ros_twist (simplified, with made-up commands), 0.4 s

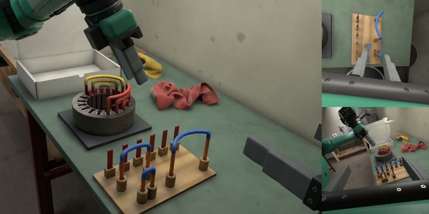R 467 -246 317, 16 99 -7, 98 -16 -12, 110. L 495 79 262, 38 -24 -89, -16 -97 19, 34. Camera 170 -353 496, 59 64 -48, 76 -64 9

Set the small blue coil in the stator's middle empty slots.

right_twist: {linear: {x: 0.000, y: -0.001, z: 0.000}, angular: {x: 0.00, y: 0.00, z: 0.00}}
right_gripper: {position: 0.110}
left_twist: {linear: {x: -0.024, y: -0.113, z: -0.188}, angular: {x: 0.42, y: 0.73, z: 0.14}}
left_gripper: {position: 0.030}
